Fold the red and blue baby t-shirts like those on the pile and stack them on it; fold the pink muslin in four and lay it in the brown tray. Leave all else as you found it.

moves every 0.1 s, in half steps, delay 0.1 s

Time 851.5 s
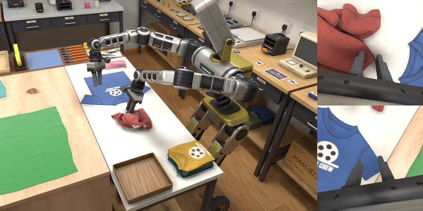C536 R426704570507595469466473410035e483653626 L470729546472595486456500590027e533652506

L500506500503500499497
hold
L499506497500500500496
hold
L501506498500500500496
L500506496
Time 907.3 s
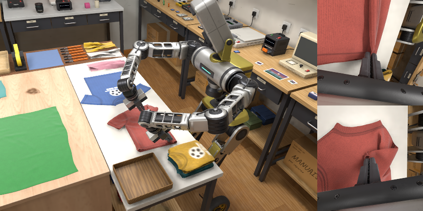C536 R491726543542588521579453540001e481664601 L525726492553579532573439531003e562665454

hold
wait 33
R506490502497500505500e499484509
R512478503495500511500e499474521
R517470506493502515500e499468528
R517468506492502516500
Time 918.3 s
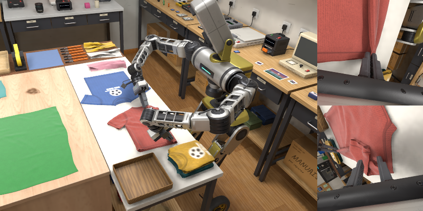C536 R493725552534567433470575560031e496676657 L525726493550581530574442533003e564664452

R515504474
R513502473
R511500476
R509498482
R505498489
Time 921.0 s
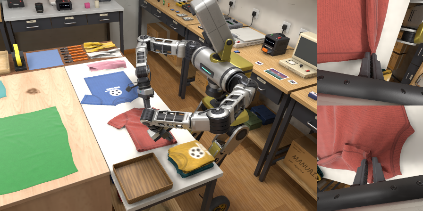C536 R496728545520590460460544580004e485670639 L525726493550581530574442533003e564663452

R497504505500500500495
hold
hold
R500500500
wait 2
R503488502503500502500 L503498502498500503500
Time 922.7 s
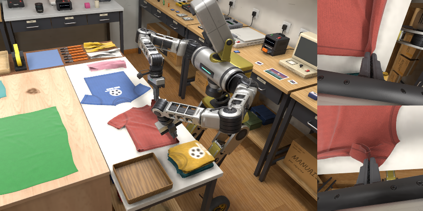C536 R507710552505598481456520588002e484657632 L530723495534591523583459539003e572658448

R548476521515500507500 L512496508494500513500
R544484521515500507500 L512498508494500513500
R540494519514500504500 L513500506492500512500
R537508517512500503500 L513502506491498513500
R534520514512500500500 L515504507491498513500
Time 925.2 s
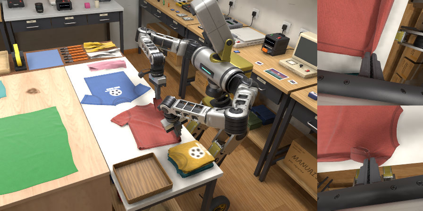C536 R505711552509598482457520588002e484657632 L534723497532592522584462540003e576658446

R453532481483500494500 L489506495509500482500
R458534485484500492500 L489506495509500482500
R462534485485500493500 L491508496511502483500
R468534487489500495500e502518511 L492510497510502485500
R472534489489500495500 L494510498509502487500
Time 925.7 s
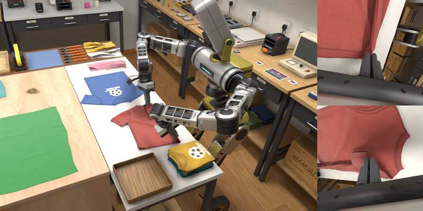C536 R495720548515594470458533584002e484664637 L531725496545584529577447535003e570661449

R477532492491500496500 L495508497508500488500
R483528494492500497500 L495508497506500490500
R491516496
hold
R500500500498502499500
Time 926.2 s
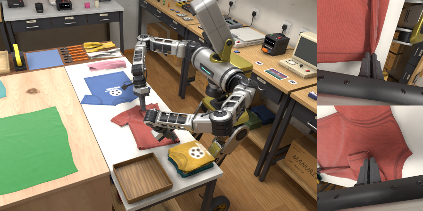C536 R490726547517592464459540582002e485668638 L530726495552579533572439532003e566665451

hold
hold
R500498500500498500510 L500500500500500500505
R500498500500498500505
R500498500500500500503 L500500500500500500508
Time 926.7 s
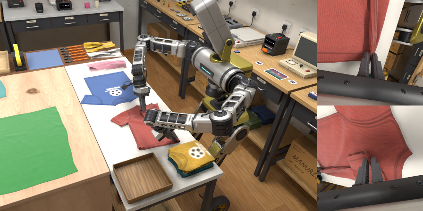C536 R490726547518591464459540582010e485668638 L530726495552579533573439532006e566665451

hold
L498500499
hold
R500500500500500500505 L500500500500500500506
R500498500 L500498500
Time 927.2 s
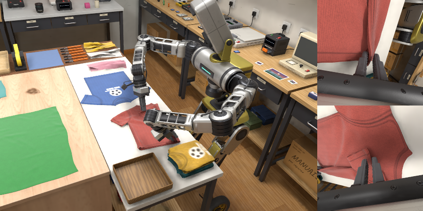C536 R490726547518591464459540582016e485668638 L530726495552579533573439532020e566665451

L498498499
R499494502 L497494498
R497490505500500500504 L495492497500500500503
R496484507 L492486495
R497480508 L488482492
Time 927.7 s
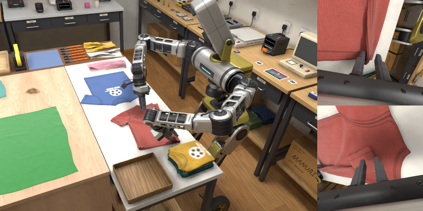C536 R490724547518591464459540582020e485668639 L529725495552579533573439532023e566664451

R496474509 L487480491
R495474511 L485480493
R496484507 L491486496e491486506
R499494502500500500503 Le495488504
hold
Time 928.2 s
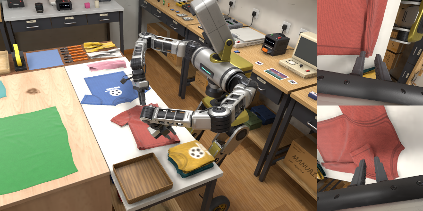C536 R489719549518591464459540582022e486666641 L526720493552579533573439532023e564662452

R500500500
hold
hold
R495498497504508498500 L497498498499500502500
R490494494507514497500 L492494495498502503503
R485490493507518497500 L489492495496502507500
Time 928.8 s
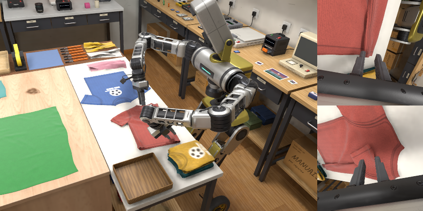C536 R488718549517592465463539584023e486666641 L526720493551579532573440532025e564661452

R484490492508522495503 L488492497496500507500
R484492492508524495500 L486490496496500507500
R482492491509524497500 L484490492495500508500
R480492490510526495500e494480477 L483490494495500508500
R479490489510528495500e494480477 L483492494495502508500
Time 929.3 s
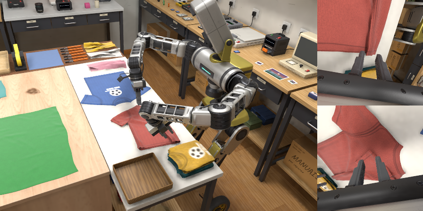C536 R483716547514594469486533593026e484662635 L521717491545585528578447534026e564658453

R477492488512530496500 L480492494494502510500
R477494488512532496503 L478492493494500510503
R477496488513532494500 L477494492494500510500
R475496487513532494500 L477494492494502510500
R474496485513534494500 L475496491494502510500
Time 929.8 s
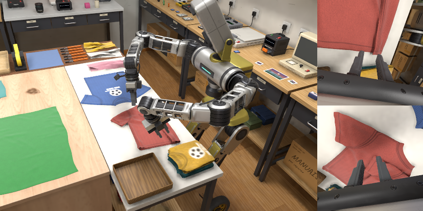C536 R476714543510597477515521596029e482659627 L515715489538590522583457536029e562655454

R474498485513534494500 L475496491494502513500
R474500485511536498500 L474498493494502513500
R475500487510536499500 L474500493492502512500
R474502485507536500500 L472502492491502513500
R474504485507536500500 L470502491493502515500
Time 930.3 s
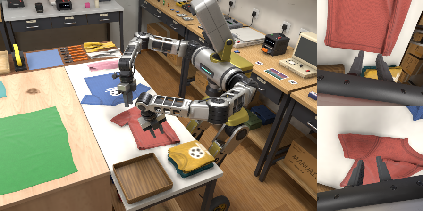C536 R470714540507598484544511589029e481657620 L509715487529594516587467537029e561654455

R475506484509536501500 L472502492493502515500
R476506482509534501500 L472504492491502513500
R476508482509534501500 L472504492491502513500
R476510485509534501500 L472506492491502513500
R478510483507532500500 L471506493494502513500
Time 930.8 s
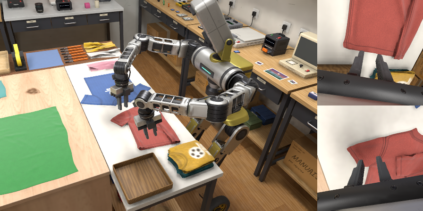C536 R462716535502600491574504568029e481657609 L500716484515599508591483537029e560653457

R479510484507530500500 L473506494495502511500
R479512484507528500500 L475508494494502510500
R481512485506526502500e506494466 L475508494494502510500
R483512486506524502500e506498468 L475508494494502510500
R484510488506524502500 L478508493494502510500
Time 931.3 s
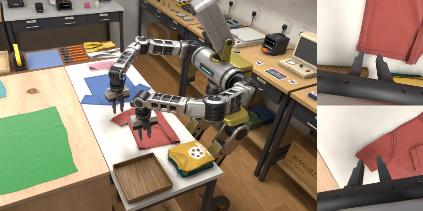C536 R457719531501600497588501548029e482657601 L494718483506600503593493536029e558654458

R486510489504520500500 L482506495496502509500
R488508490504516500500 L485506497497502508500
R493506496503510499500 L491504499
hold
hold
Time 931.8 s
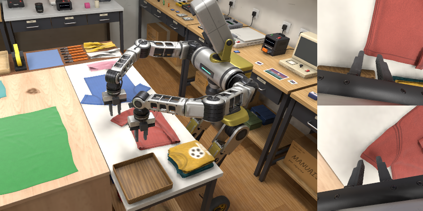C536 R455721529501600500594499535029e483658594 L490719482500600500594500535029e557654458

R500500500499500502500
hold
hold
R498516499 L500518500
R498532496 L500538500
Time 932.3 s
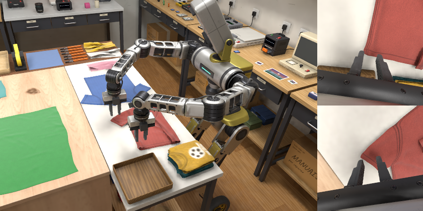C536 R454721529500600500594500535029e483658595 L490720482500600500594500535029e557654458

R498540496 L500548500
R498536496 L502542501
R498522499 L502526501
R500508500
L500500500500500500497
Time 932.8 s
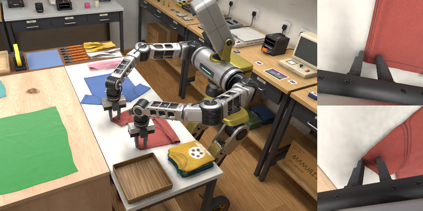C536 R454729528500600500594500535029e483663593 L490729482500600500594500535029e557659458

L500498500500500500508
hold
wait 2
R500502500 L500502500
R500506500 L500508500
R500506500 L500510500
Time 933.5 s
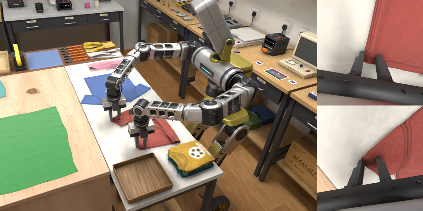C536 R454730528500600500594500535029e483663593 L490730482500600500594500535027e557659458

R500504500 L500508500
R500502500 L500506500
hold
R500504500
L500506500
R500506500
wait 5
R500506500501500498497 L502508501500500500497
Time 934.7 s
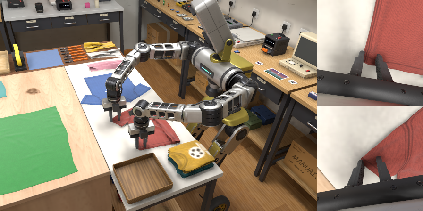C536 R454730528500600500594500535029e483663593 L490731482500600500594500535027e556660458

R502506501 L503506499
R503506502500500500497 L504506500500500500497
R505506503
R506506502503500499497 L504506500500500500497
R506506502 L506508502
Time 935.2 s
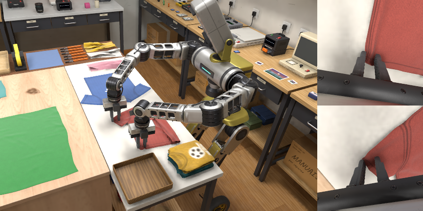C536 R455730528500600500594500535020e483663593 L491731483500600500594500534018e557660458

R505508503500500500496 L504508500500498500497
R505508503 L506508502
R505506503501500498496 L506506502499500497497
R505508503
R505508503501500498494 L504508500500500500494
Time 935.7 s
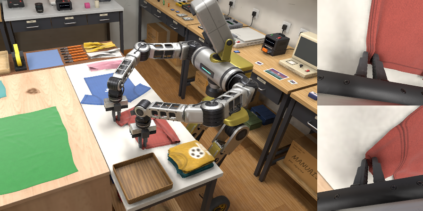C536 R456730529500600500594500535012e483663594 L492731483500600500594500535012e557660458

R507508504501500498494 L506506502500500500494
hold
hold
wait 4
R508496505 L503502499
R515486507 L504500500
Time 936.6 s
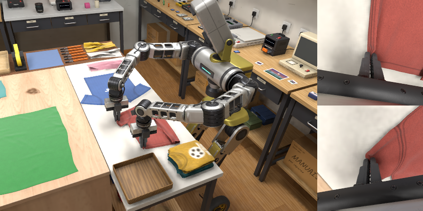C536 R456730529500600500594500535004e483663595 L493730483500600500594500535004e558659457

R517476506 L506496502
R519470507 L506492502
R521466509 L505490503
R525466509 L505490503
R528466511501500503500 L508490503499502502500
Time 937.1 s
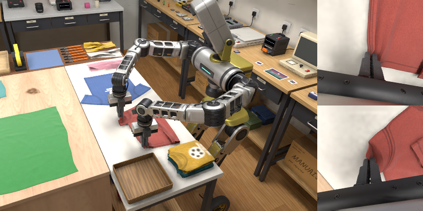C536 R462723531500600500594500535004e482657600 L494729484500600500594500535004e559658456

R532466513498500506500 L509490504498502506500
R535462513496500509500 L509488504497500512500
R539460513495500511500 L511486505495498516500
R542464515494500513500 L514486504492500516500
R542470515495500516500 L516490505494500517500
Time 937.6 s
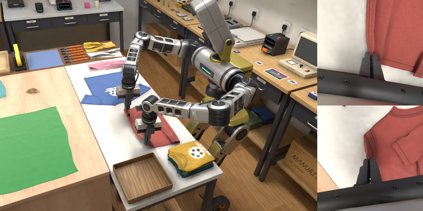C536 R470714534493600498594507535004e482651607 L496726485492600497593508535004e563656454

R544482516494500517500 L516494505493500519500
R544496516493500519500 L516498505491500521500
R544512516491498521500 L517500506491498525500
R542524515489498524500 L517502506493498526500
R541532514491500525500e501494498 L517504506491500525500
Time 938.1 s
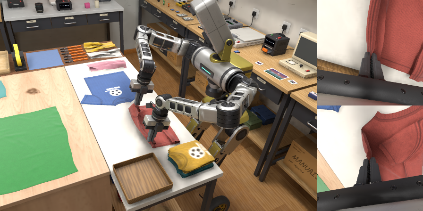C536 R482711539476597491590526534004e483646614 L501724486473596489590529534004e571654449

R536534514492500523500 L516504505491500525500
R532534513493500522500 L516504505492498523500
R530534512493498519500 L514506504493498519500
R525532509495498516500 L512508503492498516500
R523530508496500514500 L512510503492498516500e506510494
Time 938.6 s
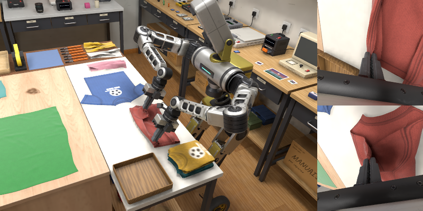C536 R492720542456588483582547532004e483647611 L505725488453586482580551531004e577656446

R519526507496500514500 L509510504495500516500e504510498
R515522507497500512500 L507506504497500512500
R508514503 L505504503498500506500
hold
hold
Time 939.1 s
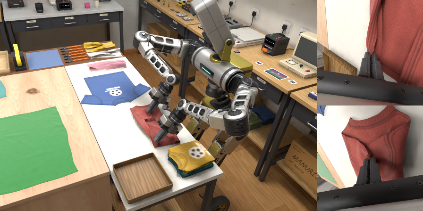C536 R497726544447582480576557530004e482651604 L507727489443579478573561530003e578659445

hold
L493494496499500497500
L484488495502500494500
L477486492503500492500
L475488491504500493500
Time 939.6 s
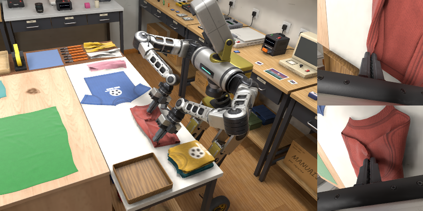C536 R496726544447582480576557530004e482651604 L505725487446581479576558530003e577657446

L477494492501500498500
L483500494497500505500
L498510499494500513500
L512516503493498515500
L512510503495498511500
